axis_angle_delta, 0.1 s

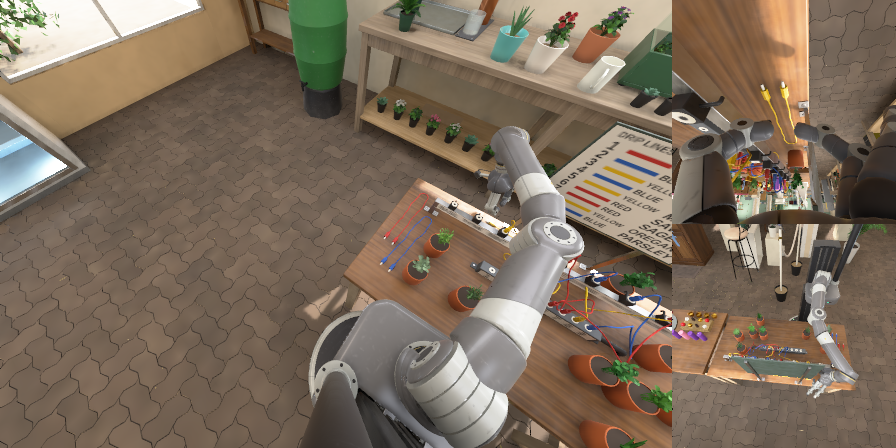R 776 -57 105, -11 -46 -88, 96 -27 2, 24, tips 0 -25 158, 30 125 157, 0 23 160, -30 125 157. Base. Head 35 61. Camera -6 195 858, 40 28 -87, 57 -82 0

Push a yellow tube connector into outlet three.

position: -0.1 -1.8 -3.8; rotation: 0.17 0.99 0.00 0.7; thumb: 0.0 0.0 0.0; index: 0.0 0.0 0.0; middle: 0.0 0.1 0.0; ring: 0.0 0.0 0.0
base: 0.0 0.0 0.0
